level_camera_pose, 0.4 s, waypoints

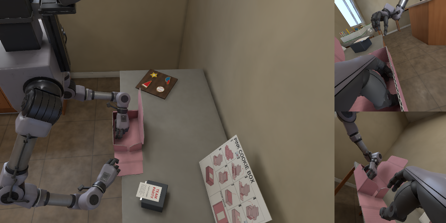R -185 1152 578, 25 74 62, 28 -67 69, 50, tips 15 14 124, 23 79 125, 5 79 125, -11 40 66, -27 37 59. L -206 1231 849, -24 96 -13, -27 6 96, 42, tips 15 -19 124, 23 -75 125, 5 -75 125, -11 -40 67, -27 -38 60. Base. Camera 1252, 6 76 65, 100 -8 0
R454788395525574562528433569050t500500500i500500500m500500500r500500500l500500500 L448808462476596487473506596042t500500500i500500500m500500500r500500500l500500500 B500500500

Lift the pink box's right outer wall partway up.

R454788395525574562528433569052t500498500i500501500m500502500r500500501l500501501 L458807470492599494473504596042r500500501l500500499
